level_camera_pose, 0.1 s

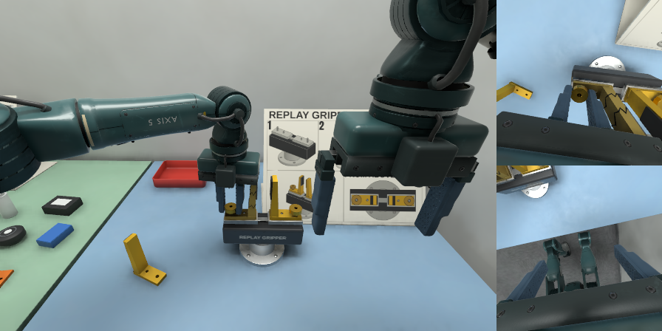R 141 186 203, 0 100 0, 100 0 -1, 110. L -37 316 392, -2 100 0, 99 2 -13, 25. Base. Head 1 29. Camera 1219, 0 49 87, 100 0 0
R535546301500600500600500499110 L491579348498600500599502487025 B500500500 E500500

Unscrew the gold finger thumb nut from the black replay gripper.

L491579348499600501594501535017
